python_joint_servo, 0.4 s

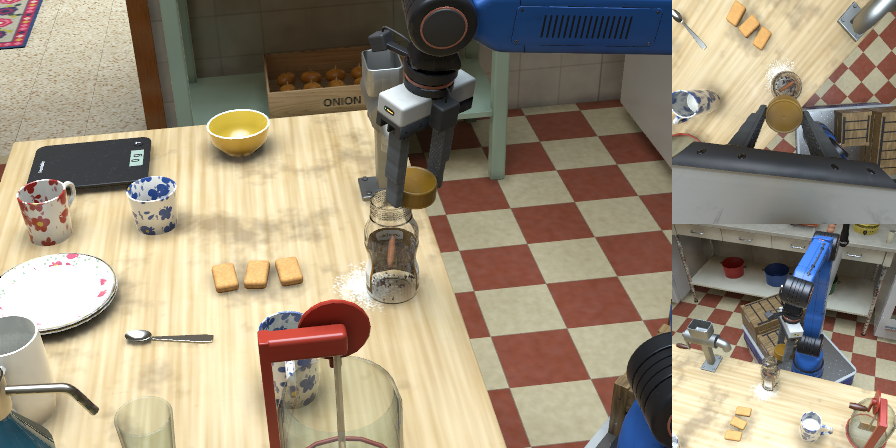R joints 47 -14 98 -8 90 -125, 527 -399 207, -3 -17 -99, -98 21 0, 64. Camera 1529 319 946, -64 -55 -54, -63 78 -5
arm.servo_j([0.818, -0.243, 1.717, -0.139, 1.568, -2.185])
arm.gripper.move(0.064)

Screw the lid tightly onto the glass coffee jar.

arm.gripper.move(0.054)
